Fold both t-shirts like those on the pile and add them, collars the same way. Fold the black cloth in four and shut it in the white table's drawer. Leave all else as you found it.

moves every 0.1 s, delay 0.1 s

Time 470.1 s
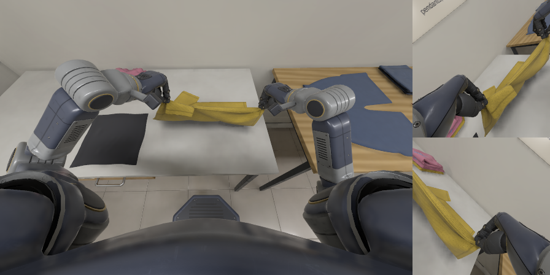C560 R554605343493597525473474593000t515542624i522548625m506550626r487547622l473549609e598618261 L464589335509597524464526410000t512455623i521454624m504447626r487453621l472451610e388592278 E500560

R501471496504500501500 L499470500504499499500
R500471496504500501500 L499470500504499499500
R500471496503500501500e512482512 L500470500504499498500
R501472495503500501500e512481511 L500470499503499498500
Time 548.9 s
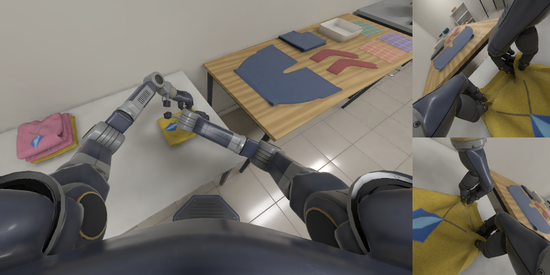C560 R487653349500600500526499596003t516539623i523558625m503556626r487552622l473553609e552617294 L472653376501600500405501470000t516464623i521450626m503451625r488453622l472451609e417600300 E500560

Ri497481492 L499506499m499511494
hold
L499505498
Ri502481492
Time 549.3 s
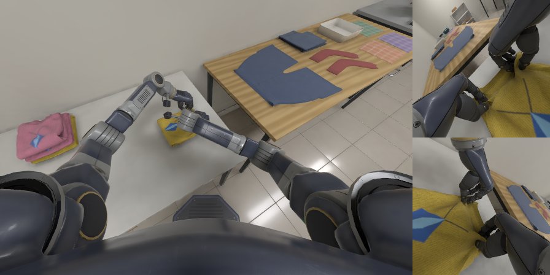C560 R487653349500600500526500596003t515539623i518558625m505556626r487551622l473552609e552617294 L472653376501600501405501470000t518464624i521449626m508451626r488453622l472451609e418600300 E500560

hold
Lm497511494
hold
hold
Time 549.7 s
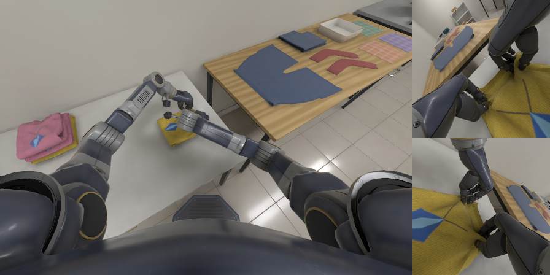C560 R487653349500600500526500596003t516539623i520558625m505556626r487551622l473552609e552617294 L471653376501600500405501470000t517464624i521449626m505451626r488453622l472451609e417600300 E500560

hold
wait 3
R499498498 L498499499
R498491498 L497493498
R498487498 L497488498500500501500
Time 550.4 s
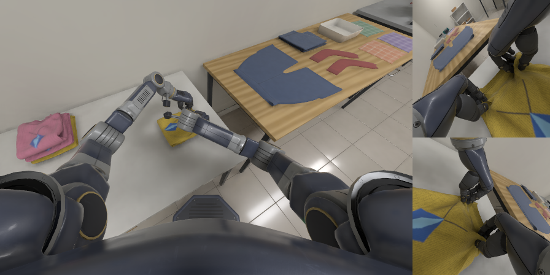C560 R487653349501600500526500596003t516539623i520558625m505556626r487551622l473552609e551617294 L471653376501600500405501470000t517463624i521449626m504452625r488453622l472451609e417600300 E500560

R498484497 L498484498
R498484497 L499483497
R498484497500500501500 L499484497
R499485498 L498485498m501509495
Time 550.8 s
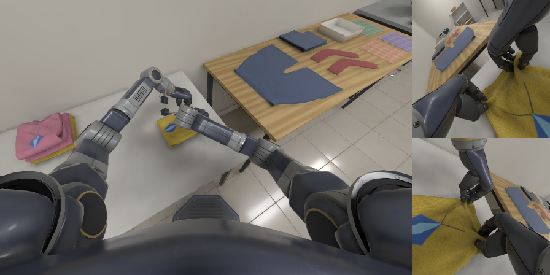C560 R486647348501600500526500596003t517540623i520558625m505556626r487551622l473552609e550615295 L470647375500600500405500470000t517463624i521448626m504453625r488453622l472451609e415599299 E500560

R498484499 L498485498
R496483497 L496483496
R493482494 L494481495499499500500
R492480494 L492480494e491491500
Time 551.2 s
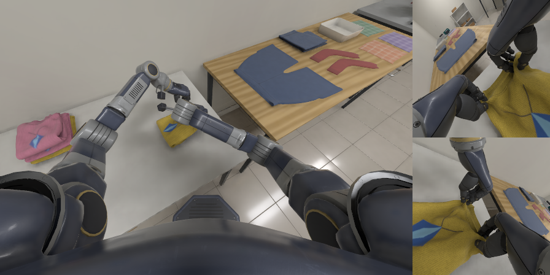C560 R485640347500600500526500596003t517540623i520558625m505556626r487551622l473552609e548613297 L469640374500600500405500470000t517462624i521448626m503455624r488453622l472451609e413597299 E500560

R492480494499499500500 L492480493
R492480494e492488509 L492481493
R493481494 L493481494
R493480495 L493480494500499501500
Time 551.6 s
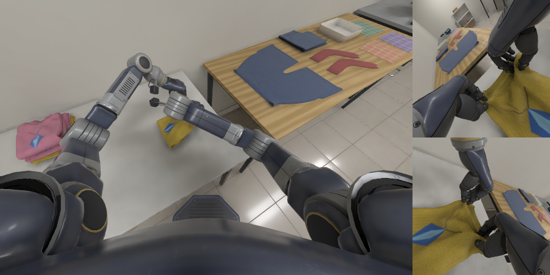C560 R481631345500600499526501597003t517540623i520558625m505556626r487551622l473552609e545609300 L465632371500600499405500469000t517462624i521448626m503455624r488453622l472451609e409594298 E500560

R492480495 L493480494
R492481494500499500500 L493480494
R493482494 L493482494
R496488496 L496489496500500500500
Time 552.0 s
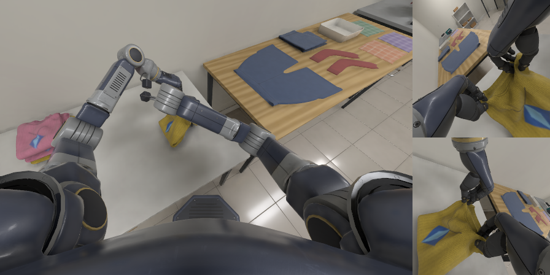C560 R477622342500600499525501597003t517540623i520558625m505556626r487551622l473552609e539604303 L461622369499600499405499468000t517462624i521448626m503455624r488453622l472451609e405591297 E500560

hold
L501499499
hold
hold
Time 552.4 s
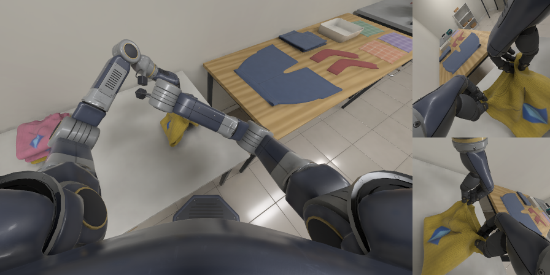C560 R476620342500600499525501597003t517540623i520558625m505556626r487551622l473552609e538603304 L460620369499600499405499468000t517462624i521448626m503455624r488453622l472451609e404591297 E500560

hold
hold
L502500499
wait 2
L501499498
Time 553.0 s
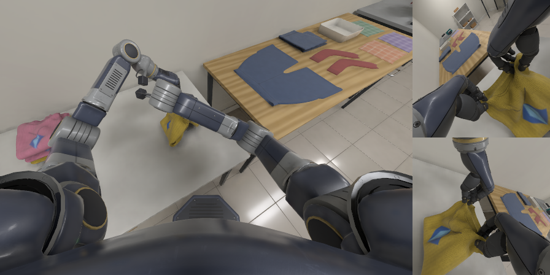C560 R476620342500600499525501597003t517540623i520558625m505556626r487551622l473552609e538603304 L461621368499600499405499468000t517462624i521448626m503455624r488453622l472451609e405591297 E500560

hold
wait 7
R498498497499500503500 L497497497499499502500
R495496496498499506500 L494495495498499505500
R494495495498499507500 L493494495497499507500
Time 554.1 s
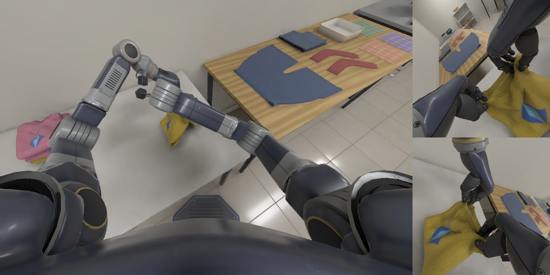C560 R475620342498600498525502597003t517540623i520558625m505556626r487551622l473552609e538604304 L460620368498600498405498467000t517462624i521448626m503455624r488453622l472451609e404590297 E500560

R495495495497499507500 L493494495496499507500
R495496495496498507500 L493495495496499507500
R494496496496498507500 L493495495496499507500
R494495496496499507500 L493495494496499506500e499487505
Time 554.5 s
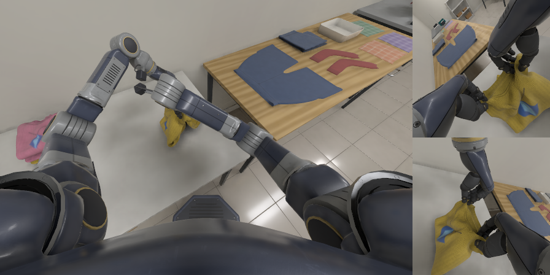C560 R472618340487599493521510597003t517540623i520558625m505556626r487551622l473552609e538605303 L456618366487599492407485466000t517462624i521448626m503455624r488453622l472451609e404585299 E500560

R494495495496499507500 L493495494496499506500
R494495495496499507500 L492495494496499507500
R495495496496499506500 L493496495496500507500
R497497497 L497497497
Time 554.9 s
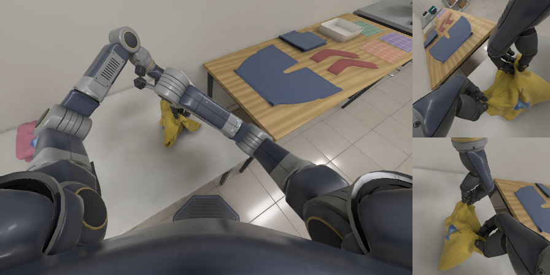C560 R468616338478597487519517597003t517540623i520558625m505556626r487551622l473552609e538606302 L452616364479597487409475466000t517462624i521448626m503455624r488453622l472451609e403581300 E500560

hold
R501499499500500501500
hold
hold
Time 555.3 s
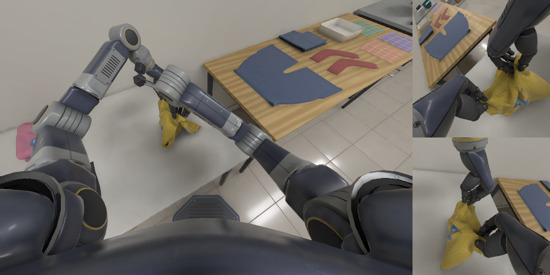C560 R467616337475596485517520596003t517540623i520558625m505556626r487551622l473552609e538606302 L451616363476596484410472467000t517462624i521448626m503455624r488453622l472451609e403580301 E500560

hold
hold
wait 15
R504501495500501500500 L505501496500502500500
R506502491500502500500 L510502494500504500500
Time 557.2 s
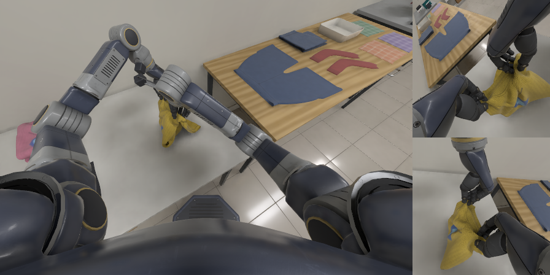C560 R467616337475596485518520596003t517540623i520558625m505556626r487551622l473552609e538606302 L451616363476596485410472467000t517462624i521448626m503455624r488453622l472451609e403580301 E500560

R507503490501502500500e505504499 L512503493501505500500
R507502491501503499500 L511503493501505499500
R507502491501503499500 L511502493500505499500
R506502490501503499500 L511502493500505499500
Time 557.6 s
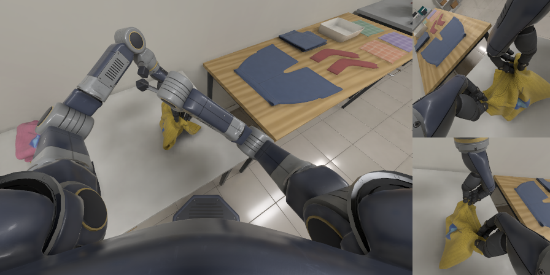C560 R470617334475596487522519596003t517540623i520558625m505556626r487551622l473552609e539607301 L455617361476596487407473474000t517462624i521448626m503455624r488453622l472451609e404582301 E500560

R506503490501503499500 L511503492501505499500
R506503491501503499500 L511503492501505499500
R506505491501503499500 L511505493500505499500
R506508490501503499500 L512508493500506499500
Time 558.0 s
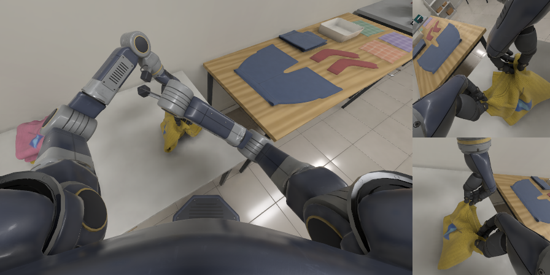C560 R472619330476597490526516595003t517540623i520558625m505556626r487551622l473552609e540610299 L460618358476597490405475481000t517462624i521448626m503455624r488453622l472451609e405584301 E500560

R506509490501503499500 L512509492501506498500
R506509490501503499500 L512509492501506498500
R506509490501503499500 L511509492501505498500e502504499
R506509490501503498500 L512509492501505498500
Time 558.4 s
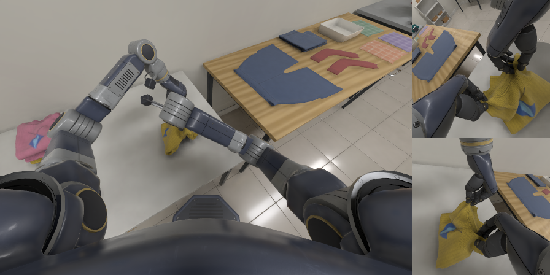C560 R475623326477597493531514594003t517540623i520558625m505556626r487551622l473552609e541613296 L465623355478597493403477490000t517462624i521448626m503455624r488453622l472451609e407587300 E500560

R505508490501503498500e508499502 L511509492500506499500
R505509491501502499500e512494509 L510508493500506499500
R504506495e509494508 L506504496
R502501498500501500500 L503501498
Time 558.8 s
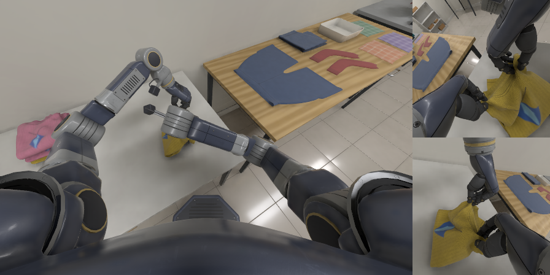C560 R477627323479598495535512593003t516540623i520558625m505556626r487551622l473552609e545613297 L469627353479598495402479497000t517462624i521448626m503455624r488453622l472451609e408589300 E500560

hold
hold
hold
hold
hold
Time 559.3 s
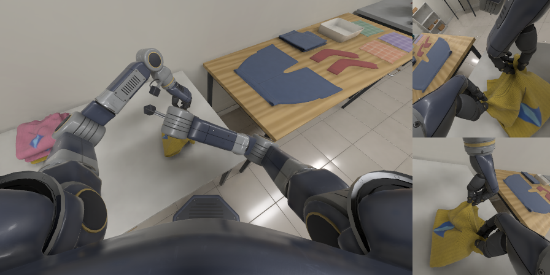C560 R477627323479598495535512593003t516540623i520558625m505556626r487551622l473552609e545613297 L470627352480598495402479497000t517462624i521448626m503455624r488453622l472451609e408590300 E500560

hold
R503504498500500499500 L504504498501501499500
R506509496500500498500 L508509497501502498500
R508511496501501498500 L510511497500502498500
R508510496501502498500 L511510497500502499500
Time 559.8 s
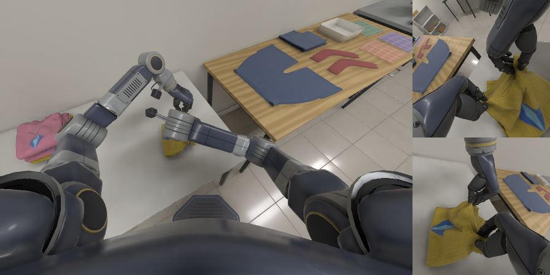C560 R478630322481598495536511593003t516540623i520558625m505556626r487551622l473552609e546614297 L472630352481598496402481499000t517462624i521448626m503455624r488453622l472451609e408591299 E500560

R508511497 L511511497501502499500
R508511497500501499500 L511511497501502498500
R509511496500502498500 L510510497501502498500
R509510496501502498500 L509510496500502498500
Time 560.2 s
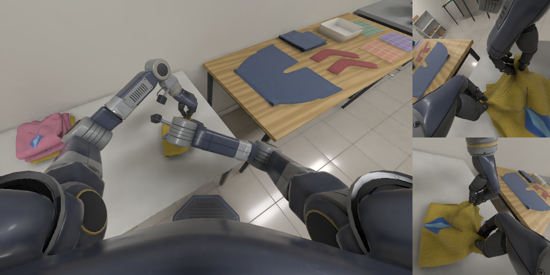C560 R482635321483599496538510592003t516540623i520558625m505556626r487551622l473552609e549617294 L476635351484599497401484502000t517462623i521448626m503455624r488453622l472451609e410594299 E500560

R507510497501501498500 L508511497500502498500
R505510498500501498500 L506510499501501498500
R504511499500501498500 L505510499501501498500
R504510499501501498500 L505510499501501498500
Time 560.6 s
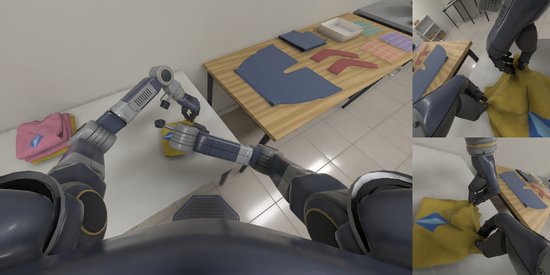C560 R484640320486599497540508591003t516540623i521558625m505556626r487551622l473552609e551619291 L479640351486599498401487504000t517462623i522448626m503455624r488453622l472451609e412597298 E500560

R504510499501502497500 L505510499500501498500
R504511499500502497500 L505510499500500498500e502503499
R504510499500501498500 L505510499501500497500
R504510499500501498500 L504510499
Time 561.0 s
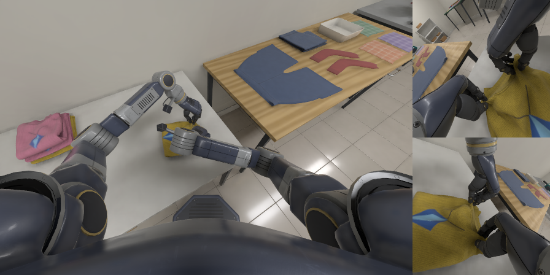C560 R486645321490600498542506590003t516540623i521558625m505556626r487551622l473552609e552620289 L481644351490599498401490505000t517462623i522448626m503455624r488453622l472451609e413600297 E500560

R505510499500501498500e504501499 L504510499500501498500
R504510499501501498500e504500499 L505509499500501498500
R503506499 L503506499
hold
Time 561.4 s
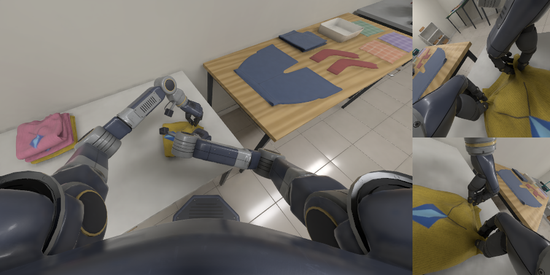C560 R488649321493600499543504590003t516540623i521558625m505556626r487551622l473552609e553621288 L483649351493600499400493506000t517462623i522448626m503455624r488453622l472451609e414602296 E500560

hold
hold
R498500496500501500500 L501496497500501500500
R496501494 L501494495500503500500
R495501493500501501500 L500496493501504500500
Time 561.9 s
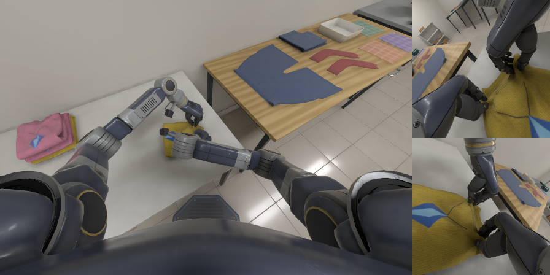C560 R488649320493600499544504590003t516540623i521558625m505556626r487551622l473552609e553621288 L483649350493600499400493506000t517462623i522448626m503455624r488453622l472451609e414603296 E500560

R495501492 L500499493501503501500
R495500492500500501500 L500500493500503501500
R496500493 L500500493500503501500
R496500493500500501500 L501500493500503501500
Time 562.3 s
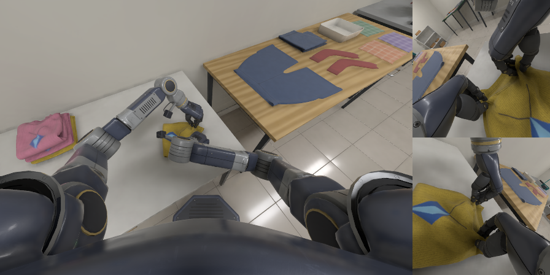C560 R485650317492600499545504589003t516540623i521558625m505556626r487551622l473552609e551622287 L483648348492600500401492512000t517462623i522448626m503455624r488453622l472451609e413603295 E500560

R495500493 L501499493500503501500
R495500493501501501500 L501499493500503500500
R496500493 L500499493500503500500
R496500493500501501500 L500499493500503501500
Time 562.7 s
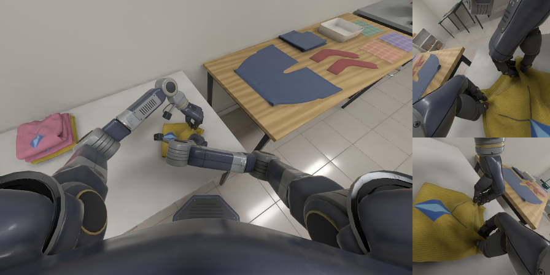C560 R483650314491600500545504589003t516540623i521558625m505556626r487551622l473552609e549622287 L483648345491600500402491516000t517462623i522448626m503455624r488453622l472451609e413603295 E500560

R496499493500501501500 L500499493500503501500
R497500495
R499500498
hold
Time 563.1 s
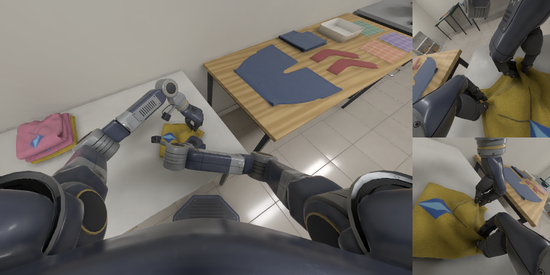C560 R481650312490599500546505589003t516540623i521558625m505556626r487551622l473552609e548623286 L483648343490600501402490520000t517462623i522448626m503455624r488453622l472451609e413603295 E500560

L501500499
Rt503531484 Lt502469485m502507496
R501499499t502519491i500489495m499495497r500506501l498506502 L501499499t500480491i498514494m501500498r500496500l499494501
Rt500496499i500505499m499509499r500514501l498514502 Lt498502499i500493500m500484501r499481501l498485501
R501499499t499479501i500516500m499514499r500523500l499523500 L501498500t498518501i500482499m499474501r499476501l499478501
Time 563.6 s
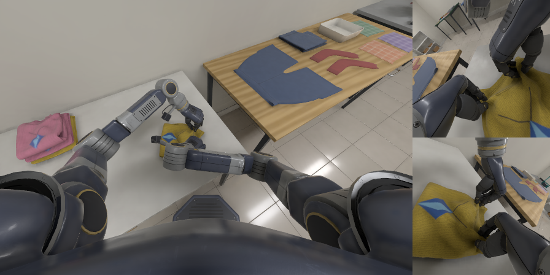C560 R481650312490599500546505589003t516540623i521558625m505557626r487552622l472553609e548623286 L483648343490600501402490520000t517462623i521447626m503454624r488453622l472450609e413603295 E500560

R501498500t499476501i500518500m500514499l501519499 L501498501t498522502i500481500m500478501r500477500l501480499
R501498500t499479501i500516500m500514500 Lt499518501i500483499m501485500r501489499
Rt499492500m500508500r500505499l501505499 L501498500t500507500i500493499r501495499l502494499
R501499499t500499500i500501500 Lt500501500m501497500l501497500
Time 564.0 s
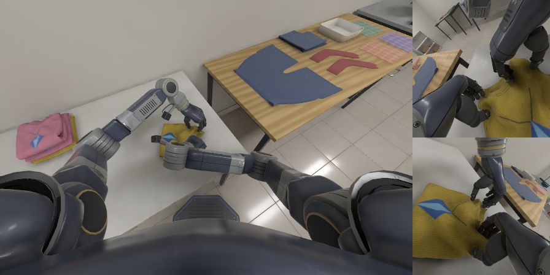C560 R481649312490599500546505589042t515518624i521576625m504573625r487574622l472576610e548622286 L483648344490600500402490519037t515480625i521428626m503429625r487427622l472426609e413603295 E500560

R500496499i500498500e502495508 L501497500t500499500
R500491499500497499500e505472535 L501493501500498499500
R503486500501495497500t500502500i500500501r500498500l500498500e506453551 L501488502500496497500
R506484501500495495500t500506500i500498500m500499500r500496500l500496500e504453544 L500485503500495496500
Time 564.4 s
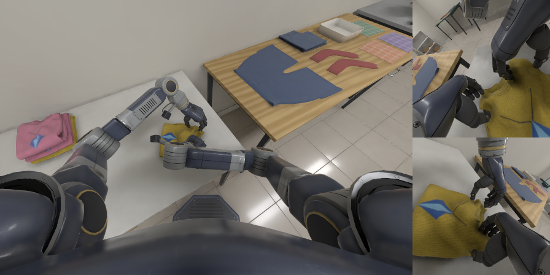C560 R481647312490600500544504590045t515517624i521577625m504577625r487577621l472578609e548617293 L484646344491600500402491518040t515481624i521426625m504426625r488425622l472423609e413602296 E500560

R506483500500494495500t500500501i500499500r501500500l500501500e501461531 L500484503500495496500
R504482499500494496500t500499500e500466523 L500483502500495496500
R504482499500493496500t500497500e500468519 L501484503500495496500
R508485500500489497500r500501500e509467517 L499487506500493497500
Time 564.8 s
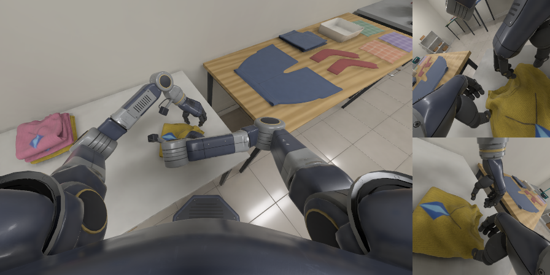C560 R484640313497600501537501593043t515519625i521576625m504576625r488575621l472578609e549599308 L484639346497600500401497511040t515481624i521426625m504426625r488425622l472423609e411602295 E500560

R513488502500484498500e524465516 L496490509501490499500
R516490503499482500500e530471509 L495491511501488500500
R517491502499482500500e535479504 L495491510500488500500
R516491501500481500500 L494492510500489500500
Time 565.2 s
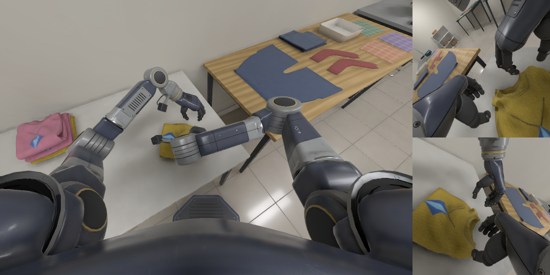C560 R488635314500600500516500599044t515517624i521576625m504576625r488576621l472579609e557585314 L482635350500600500400500497040t515481624i521426625m504426625r488425622l472423609e410601294 E500560

R515491502500481500500 L494492510500489500500
R510494501500488500500 L496494507500493500500e497495502
R504498500500496500500
R501499499500499500500
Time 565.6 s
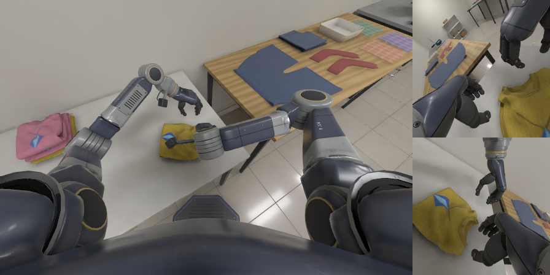C560 R494631315500600500490500600044t515517624i521576625m504576625r488576621l472579609e571580314 L480631354500600500402500482040t515481624i521426625m504426625r488425622l472423609e408600294 E500560

hold
R499500499t500503500i500498500m500498500r500498500l500496500 Lt500498500i500501500m500502500r500503500l500502500
R490501499500502500500t500505500i500496500m500496500r500495500l500494500 L494501497500501500500t500497500m500501500l500503500
R478502499500504500500i500495500e473503506 L486502495500502500500t501487498i500506500m500503500
